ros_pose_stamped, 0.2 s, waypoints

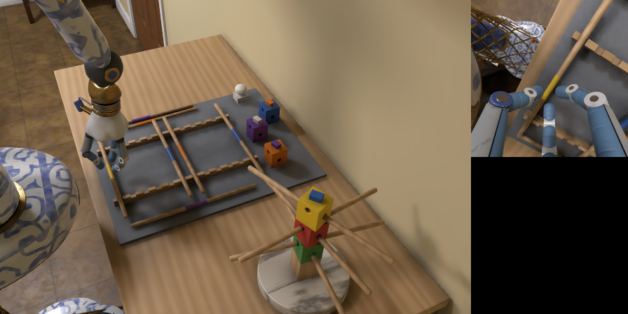R 312 124 62, -14 0 -99, 99 0 -14, 22, tips 0 -19 146, 16 9 146, -17 10 147. Base. Camera 272 -706 807, 29 67 -68, 92 -40 0
pose: {position: {x: 0.3121, y: 0.1235, z: 0.0621}, orientation: {x: -0.704, y: -0.706, z: 0.050, w: 0.052}}
gripper: {position: 0.0221}
thumb: {thumb_x: 0.0000, thumb_y: -0.0190, thumb_z: 0.1464}
index: {index_x: 0.0162, index_y: 0.0093, index_z: 0.1462}
middle: {middle_x: -0.0169, middle_y: 0.0097, middle_z: 0.1470}
base: {forward: 0.0000, left: 0.0000, turn_left: 0.000}

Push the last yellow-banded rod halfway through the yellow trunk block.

pose: {position: {x: 0.3123, y: 0.1251, z: 0.0494}, orientation: {x: -0.704, y: -0.707, z: 0.050, w: 0.052}}
index: {index_x: 0.0161, index_y: 0.0091, index_z: 0.1462}
middle: {middle_x: -0.0167, middle_y: 0.0103, middle_z: 0.1470}
base: {forward: 0.0002, left: -0.0002, turn_left: 0.000}
